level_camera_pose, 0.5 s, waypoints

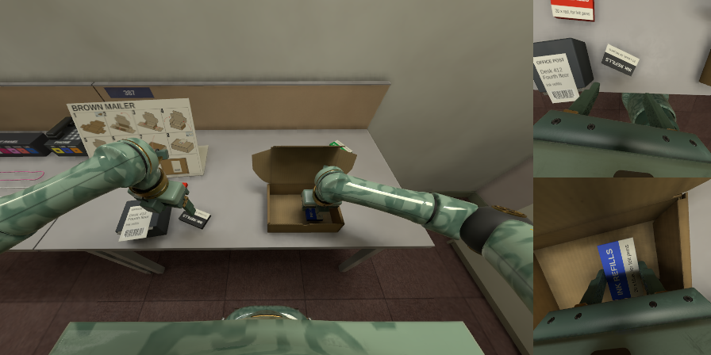R 167 565 310, 0 97 22, 100 0 0, 55. L -249 441 239, 0 100 9, 98 2 -18, 76. Base. Head 0 52. Camera 1343, 0 78 62, 100 0 0
R542641328500597522600500500055 L438610310500600509598502482076 B500500500 E500500

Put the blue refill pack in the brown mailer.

R542644328500597523600500500067
